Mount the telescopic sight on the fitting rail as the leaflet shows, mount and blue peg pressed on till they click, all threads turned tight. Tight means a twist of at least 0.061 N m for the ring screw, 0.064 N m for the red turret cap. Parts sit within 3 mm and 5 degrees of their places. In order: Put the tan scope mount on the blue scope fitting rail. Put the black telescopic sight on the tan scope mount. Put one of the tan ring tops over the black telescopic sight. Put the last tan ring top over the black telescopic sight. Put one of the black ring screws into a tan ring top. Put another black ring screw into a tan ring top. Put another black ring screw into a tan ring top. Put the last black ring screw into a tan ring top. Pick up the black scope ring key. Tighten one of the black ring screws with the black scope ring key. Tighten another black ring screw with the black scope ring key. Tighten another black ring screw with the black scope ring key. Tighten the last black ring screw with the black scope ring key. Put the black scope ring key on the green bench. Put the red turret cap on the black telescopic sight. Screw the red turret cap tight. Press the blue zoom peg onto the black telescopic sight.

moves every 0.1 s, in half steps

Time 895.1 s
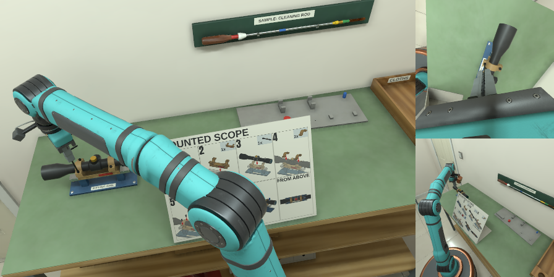C545 R388684416500600500434500575004

R501496498500550500500
hold
hold
hold
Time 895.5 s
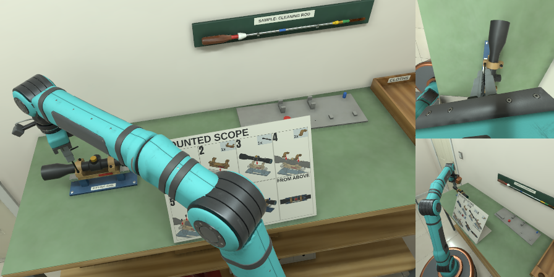C545 R388684416500600499452501587004

hold
hold
R501496498502528501500
R501496498502552501500
R501496498502552501500
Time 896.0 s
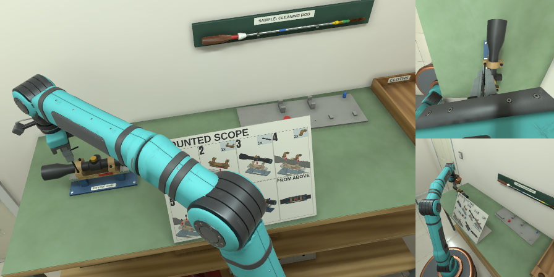C545 R388684416500600500461500592004

hold
R503496499500514500507
hold
hold
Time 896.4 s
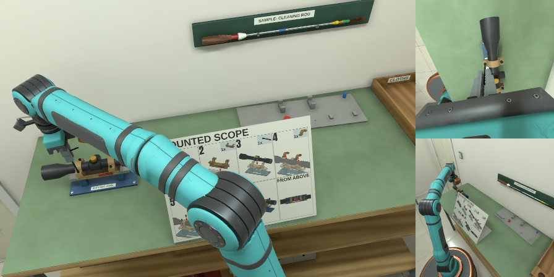C545 R388684416500600500474500597005

hold
R502496499502502501500
hold
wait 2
R502496499502468501505
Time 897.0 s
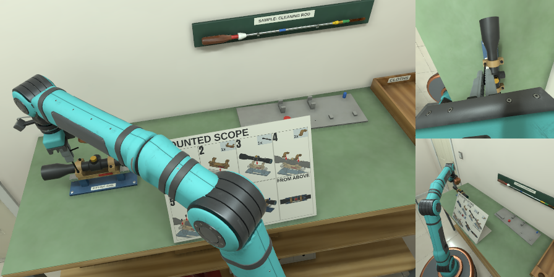C545 R388684416500600500475500597005

R502494499502440501500
R502486499502440501500
R503478499502462501505
R503472499
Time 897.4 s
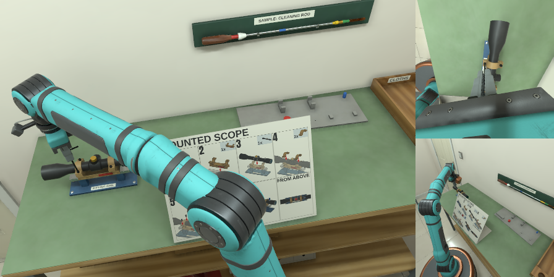C545 R388683416500600500450500586004

R501472498
R499470502499500502500
R495466509498504503505
R484472523498512511500
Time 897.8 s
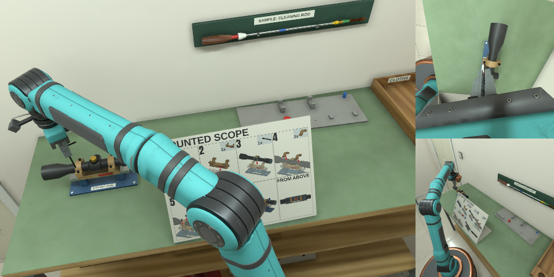C545 R388679416500600500448499585003

R472490539499520518500
R455520562499530525500
R441552582501538532500
R431580600504546538500
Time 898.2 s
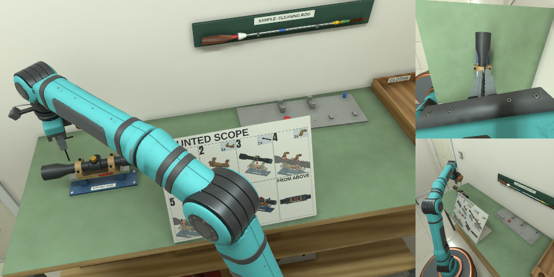C545 R381680424488599500461495592003

R425598609508552543500
R424604613510556544500
R425604614513556545500
R434592604513550539500
